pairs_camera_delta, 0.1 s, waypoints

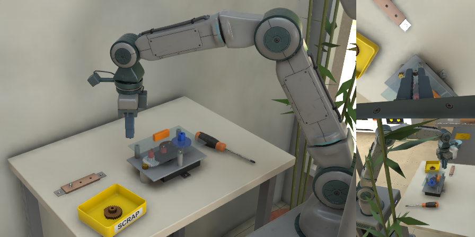R -125 34 1237, -3 87 48, -1 -48 87, 8. Camera 1617, 2 -87 -49

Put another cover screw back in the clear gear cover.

position x=+16 y=+7 z=+13 rotation rx=+0.1 ry=-6.1 rz=-3.7 grip=-8
